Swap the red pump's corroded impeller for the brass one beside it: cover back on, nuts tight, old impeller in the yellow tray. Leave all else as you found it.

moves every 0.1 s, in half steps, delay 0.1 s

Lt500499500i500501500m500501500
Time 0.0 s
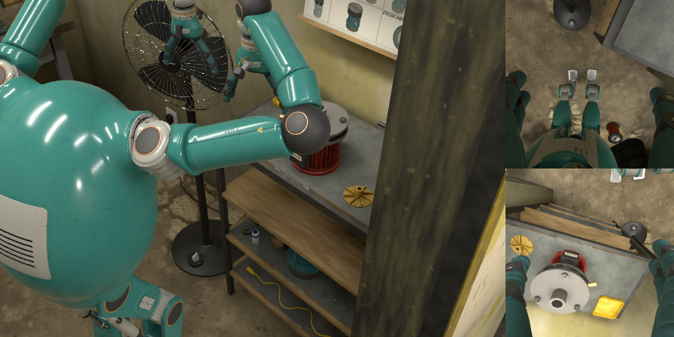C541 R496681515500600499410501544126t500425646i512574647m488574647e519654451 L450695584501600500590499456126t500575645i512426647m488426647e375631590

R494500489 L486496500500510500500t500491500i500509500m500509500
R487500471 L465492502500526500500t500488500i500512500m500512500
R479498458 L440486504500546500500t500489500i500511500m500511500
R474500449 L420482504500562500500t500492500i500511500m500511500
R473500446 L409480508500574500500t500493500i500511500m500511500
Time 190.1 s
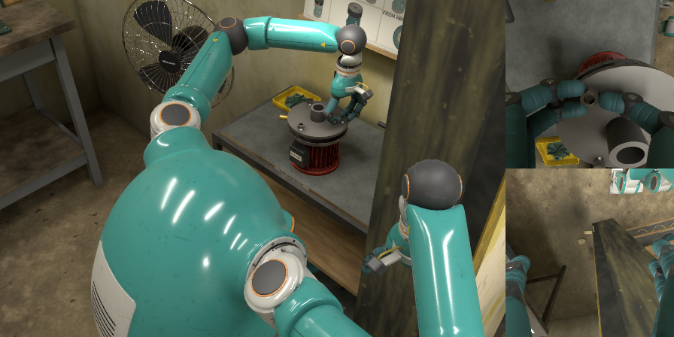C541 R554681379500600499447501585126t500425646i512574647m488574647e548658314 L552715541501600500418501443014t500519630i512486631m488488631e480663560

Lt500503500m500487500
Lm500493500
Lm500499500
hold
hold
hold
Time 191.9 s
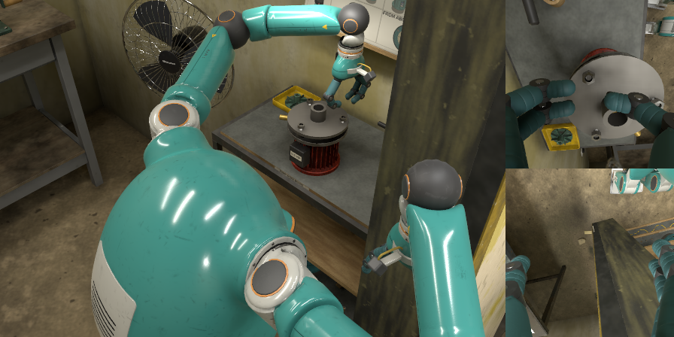C541 R554681379500600499447501584126t500425646i512574647m488574647e548658314 L552701541501600500418501443030t500524631i512477632m488477632e481657558

Lt500536516i500460516m500460516
Lt500541510i500456509m500457509
Li500470501
Lt500518498i500485498m500486498
hold
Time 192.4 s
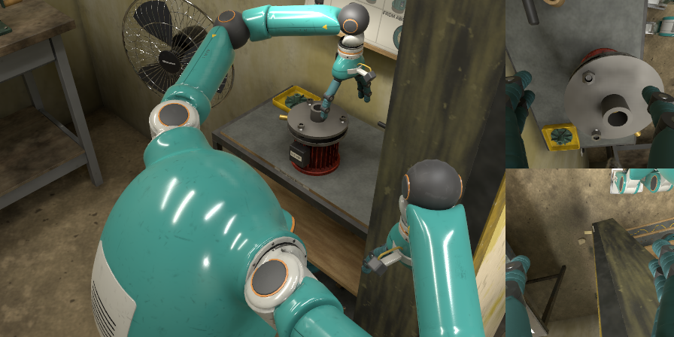C541 R554681379500600499447501584126t500425646i512574647m488574647e548658314 L552701541501600500418501443126t500571647i512428647m488428647e481657558

hold
L500500500500468500500t500497500i500504500m500504500
L500500500500436500500t500488500i500512500m500512500
L500500502500414500500i500511500e496486497
L500500502502404500500t500490499i500510499m500510499
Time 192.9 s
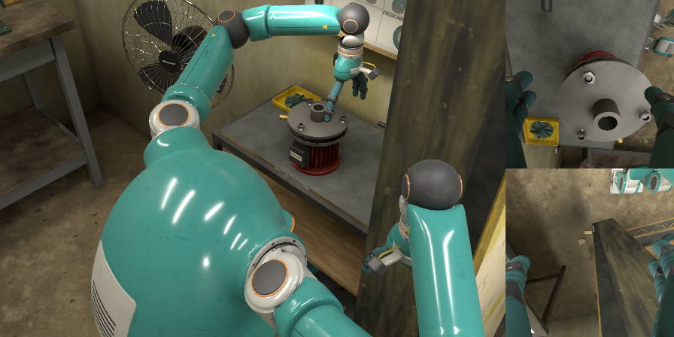C541 R554681379500600499447501585126t500425646i512574647m488574647e548658314 L552702541500600500447500415111t500565646i512436647m488437647e481656558

L500498502502398500500t500493499i500511499m500511499
L502500500500396500500t500494500i500511500m500511500
L502500502500396500500t500495500i500512500m500512500
L500500502500398500500t500494500i500513500m500513500e498490498
L498500500502398500500t500492500i500512500m500512500
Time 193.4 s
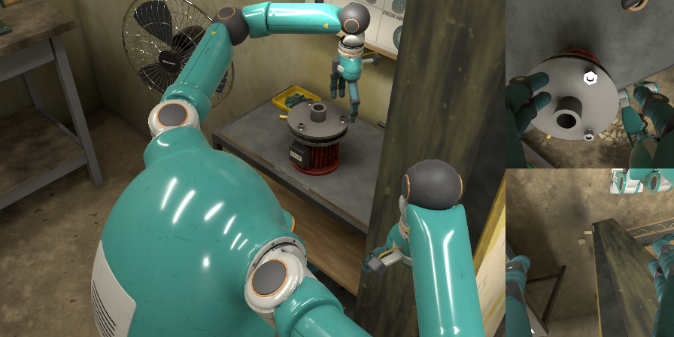C541 R554681379500600499447501584126t500425646i512574647m488574647e548658314 L552702542500600500540500408084t500555646i512453647m488454646e481654558

L498500500502396500500t500492500i500512500m500512500
L500500500502396498500t500491500i500512500m500512500e496488497
L500500502502396498500t500491500i500512500m500512500
L500500502500396500500t500491500i500512500m500512500
L500500500500398500500t500490500i500512500m500512500
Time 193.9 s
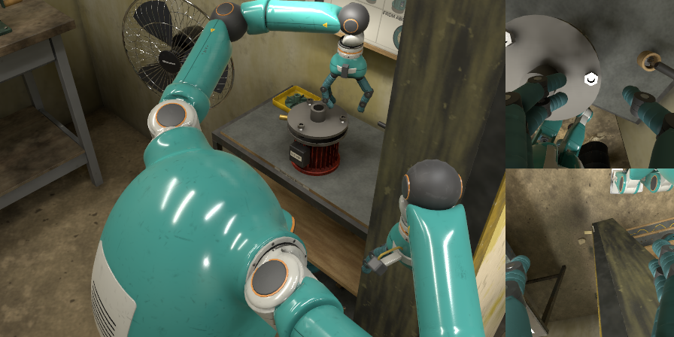C541 R554681379500600499447501585126t500425646i512574647m488574647e548658314 L552701542500600500598500482053t500542646i512471647m488472647e480651557

L502500500500398500500t500488500i500506500m500505500e497484495
L500500500500396500500t500488500i500505500m500505500
L500500502502398500500t500487500i500504500m500503500
L500500502502398500500t500497500i500501500m500501500
L500500500502396500500t500490497i500510498m500510498
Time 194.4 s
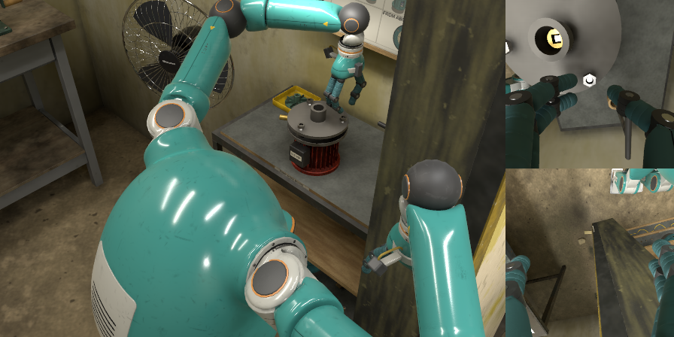C541 R554681379500600499447501585126t500425646i512574647m488574647e548659314 L552702542500600500571500570029t500526646i512480647m488479647e479648556

L500500502500396500500t500496500i500501500m500501500
L500500500500396500500t500490497i500506498m500506498e499486494
L500500500502400500500t500481493i500512495m500512495
L500500500502412498500t500500501i500497501m500497501
L500504502500432500500
